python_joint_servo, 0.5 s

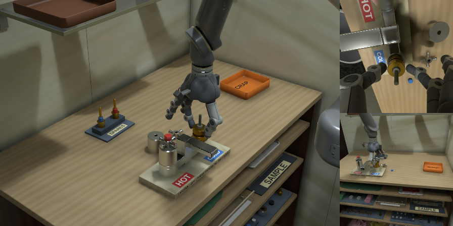R joints 2 53 -10 103 11 30 -20, 582 -93 102, 0 0 -100, 98 -22 0, 44, tips 0 -35 175, 30 106 171, 0 33 178, -30 106 171. Torso joints 908. Camera -88 923 860, 53 -68 -51, -79 -61 0
arm.servo_j([0.040, 0.921, -0.169, 1.800, 0.189, 0.516, -0.344])
arm.gripper.move(0.044)
arm.move_thumb(0.000, -0.035, 0.175)
arm.move_index(0.030, 0.106, 0.171)
arm.move_middle(0.000, 0.033, 0.178)
arm.move_ring(-0.030, 0.106, 0.171)
torso.move(0.908)

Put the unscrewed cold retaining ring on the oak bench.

arm.servo_j([-0.163, 0.970, -0.424, 1.803, 0.580, 0.617, 0.362])
arm.gripper.move(0.045)
arm.move_thumb(0.000, -0.036, 0.175)
arm.move_index(0.030, 0.124, 0.157)
arm.move_ring(-0.030, 0.124, 0.157)
